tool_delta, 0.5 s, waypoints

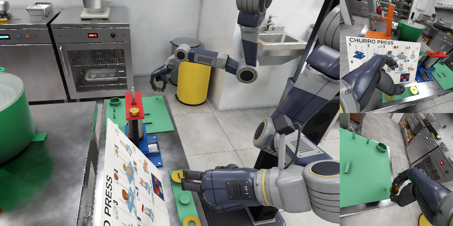R -38 571 1006, 0 100 0, -94 0 33, 21, tips 15 25 124, 24 61 125, 6 60 125, -10 42 56, -22 41 51. L 90 392 316, -20 67 72, 96 0 27, 59, tips 15 -9 124, 23 -84 125, 6 -84 125, -10 -41 66, -21 -39 60. Base. Camera 643, 2 59 81, 100 -4 0

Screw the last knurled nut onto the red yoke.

R582491415500500463485t501518495i498492497m500493497r501500500l500500500 L500500500500500500499t500501500i500500500m500499500r500500500l500500500 B500500500
